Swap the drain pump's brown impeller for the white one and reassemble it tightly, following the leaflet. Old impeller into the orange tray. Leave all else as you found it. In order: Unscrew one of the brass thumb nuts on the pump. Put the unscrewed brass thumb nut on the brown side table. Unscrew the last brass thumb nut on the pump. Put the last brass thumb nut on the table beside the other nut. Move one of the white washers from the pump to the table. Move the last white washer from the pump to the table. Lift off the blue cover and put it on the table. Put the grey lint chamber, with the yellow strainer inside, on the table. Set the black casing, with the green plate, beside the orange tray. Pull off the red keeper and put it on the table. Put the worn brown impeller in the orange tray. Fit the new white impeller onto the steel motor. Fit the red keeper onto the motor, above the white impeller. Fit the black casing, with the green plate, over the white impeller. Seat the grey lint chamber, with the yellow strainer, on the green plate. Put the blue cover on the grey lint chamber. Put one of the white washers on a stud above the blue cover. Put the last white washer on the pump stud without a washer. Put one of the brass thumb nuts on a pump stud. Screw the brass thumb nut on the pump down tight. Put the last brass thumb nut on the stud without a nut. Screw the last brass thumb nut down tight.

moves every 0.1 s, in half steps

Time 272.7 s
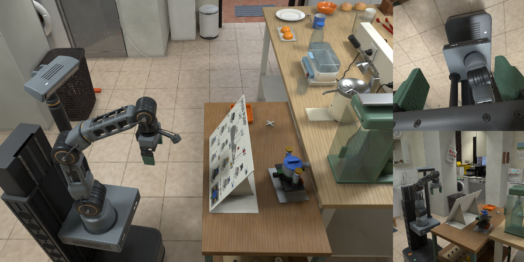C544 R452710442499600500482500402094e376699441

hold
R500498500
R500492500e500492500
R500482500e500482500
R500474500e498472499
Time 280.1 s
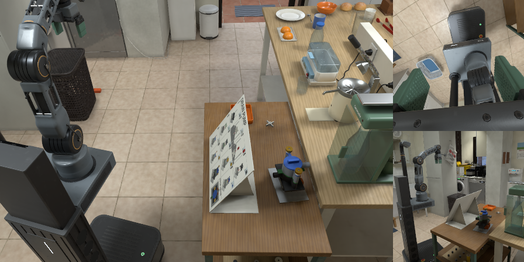C544 R370637534500600499597500474094e365625459

B500500545
B500500539
R503500499 B500500533
B500500526
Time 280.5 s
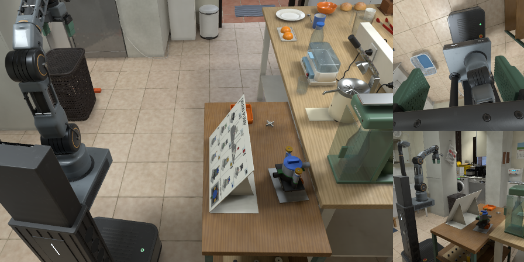C544 R359637535500600499599500486094e363625459

B500500519
B500500512
B500500506
B501500499
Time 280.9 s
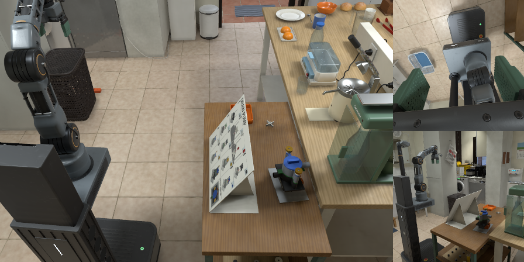C544 R355637535500600499599500490094e362625459

B503500491
B506500483
B509500475
R503500502 B512500469
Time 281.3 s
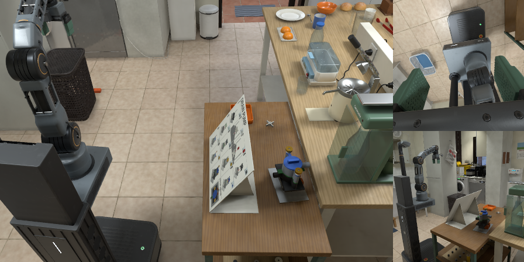C544 R359637537500600499599500486094e363625461

B514499462
B517499456
B519499450
B521499445
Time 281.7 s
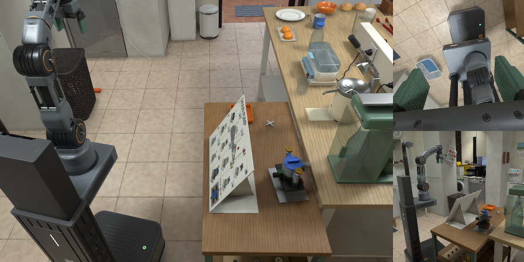C544 R372637543500600499596500473094e366625468

B523499439
B526498434
B527498430
B529498426
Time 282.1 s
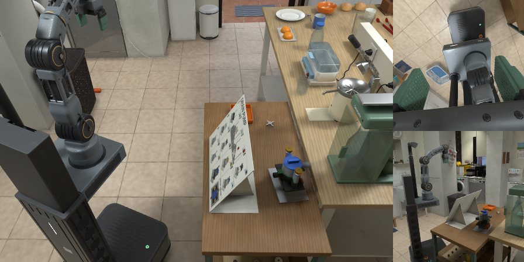C544 R394637550500600499589500455094e373625477

R501500498 B530498424
B531498420
B532497417
B533497414
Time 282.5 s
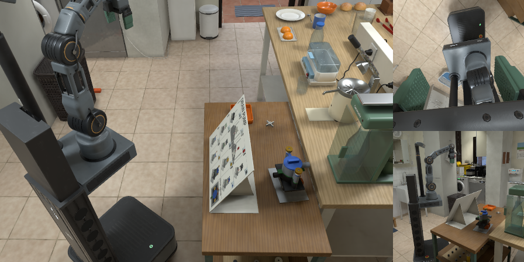C544 R420637552500600499577500436094e383625486

B533497414
B533497416
B533497415
B533497416
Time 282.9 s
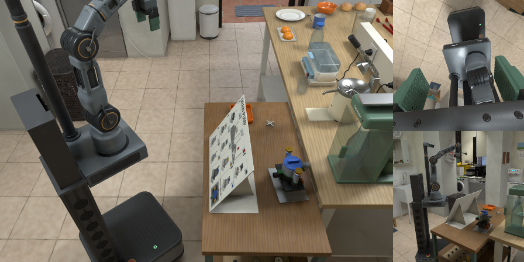C544 R449637547499600499558500418094e397625492

B533497417
B532497419
B531497421
B529497424
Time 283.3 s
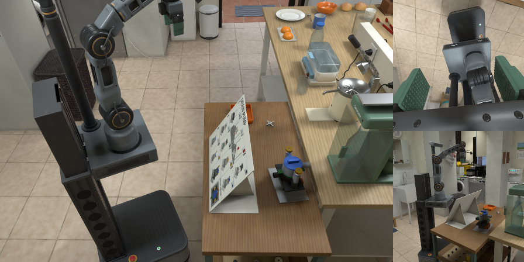C544 R475637535499600499536500407094e410625495

B528498428
B527498432
B525498436
B522498441
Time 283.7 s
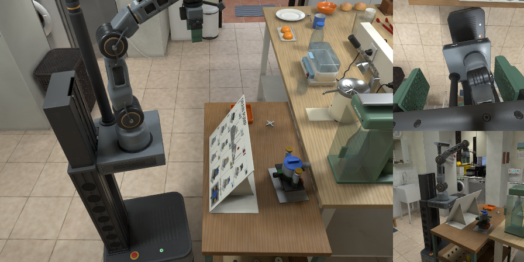C544 R494637521499600500516500401094e423625495

B520498448
B518498453
B516499458
B514499465
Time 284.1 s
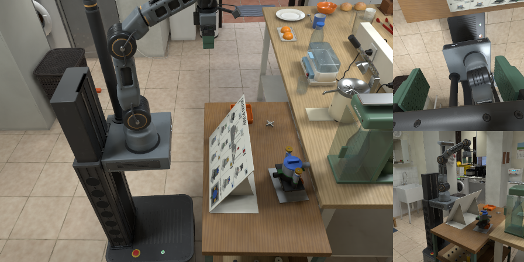C544 R505637509499600500502500400094e431625494

B511499471
R499500502 B508499478
B505499485
B502499492
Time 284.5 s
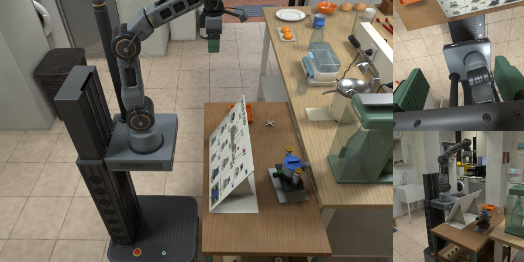C544 R509637503499600500495500400094e434625492

hold
hold
B502500501
B511500505
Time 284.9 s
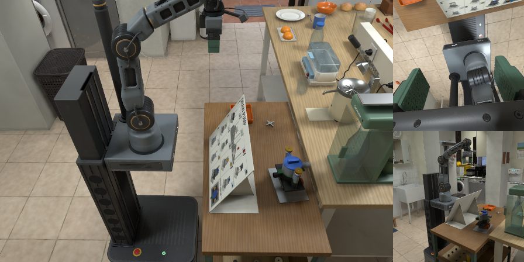C544 R510637503499600500495500400094e435625492

B523500511
B529501516
B523501517
hold
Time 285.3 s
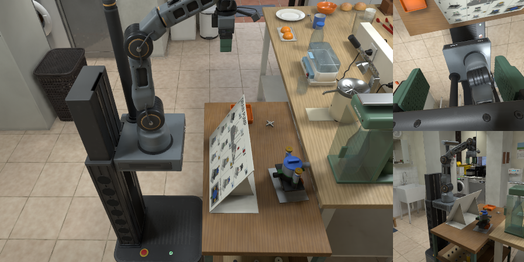C544 R520637505499600500498500400094e445625492

hold
hold
hold
hold
